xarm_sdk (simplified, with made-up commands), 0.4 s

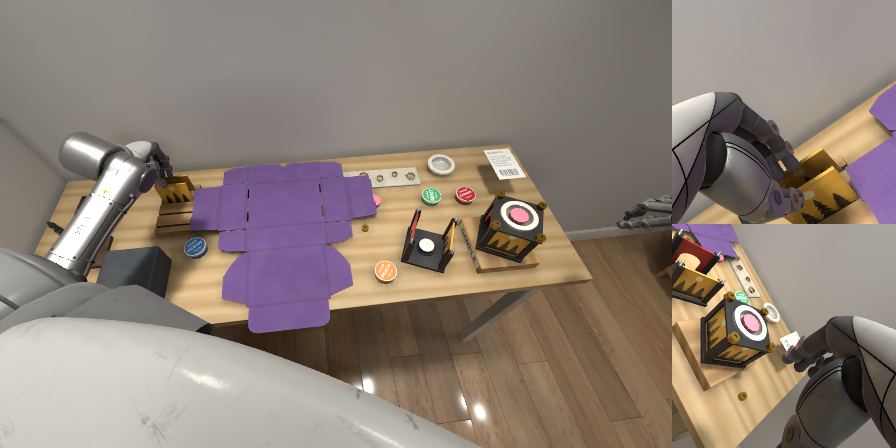R 584 -374 1046, 25 -7 -97, 56 82 9, 104, tips 9 -10 133, 25 112 135, 7 113 135, -11 113 131. L 437 652 915, 8 4 -100, -86 -51 -9, 15, tips 16 -35 135, 26 -66 135, 7 -66 135, -11 -43 71. Base. Head 24 56. Camera 118 29 1512, 51 23 -83, 40 -92 0
right.set_servo_cartesian([584.3, -374.0, 1045.8, 174.8, 14.0, 144.5])
right.set_gripper_position(850)
right.move_thumb(8.8, -10.0, 133.1)
right.move_index(24.9, 112.3, 134.9)
right.move_middle(6.5, 112.7, 135.3)
right.move_ring(-11.4, 113.1, 131.3)
left.set_servo_cartesian([437.2, 651.5, 914.8, -175.0, -0.1, -59.5])
left.set_gripper_position(123)
left.move_thumb(15.9, -34.8, 134.5)
left.move_index(25.6, -65.9, 135.2)
left.move_middle(6.6, -66.2, 135.1)
left.move_ring(-10.6, -43.3, 71.2)
base.move(0.0, 0.0, 0.0)
head.move(23.8, 56.0)

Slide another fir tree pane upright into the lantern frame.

right.move_index(24.9, 112.2, 134.9)
right.move_ring(-11.4, 113.0, 131.4)
left.set_servo_cartesian([439.2, 649.5, 881.3, -175.0, 0.0, -59.5])
left.move_thumb(16.3, -34.8, 134.6)
left.move_index(25.7, -65.8, 135.2)
head.move(23.7, 56.0)
